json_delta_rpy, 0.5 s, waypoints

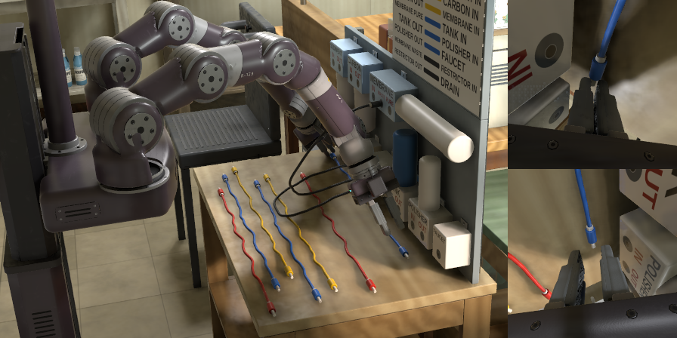R 591 -103 64, 29 -41 -86, 95 1 32, 22. L 622 451 21, 48 37 -79, -86 1 -52, 7. Base. Camera 7 -1563 903, 18 90 -40, 97 -22 -6

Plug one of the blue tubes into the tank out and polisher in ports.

{"right": {"position": {"x": 0.6, "y": 0.3, "z": -0.4}, "rotation": {"roll": 0.0, "pitch": 0.1, "yaw": 0.0}}, "left": {"position": {"x": -23.8, "y": 1.2, "z": -2.4}, "rotation": {"roll": 0.9, "pitch": 12.8, "yaw": 0.9}, "grip": 0.09}}
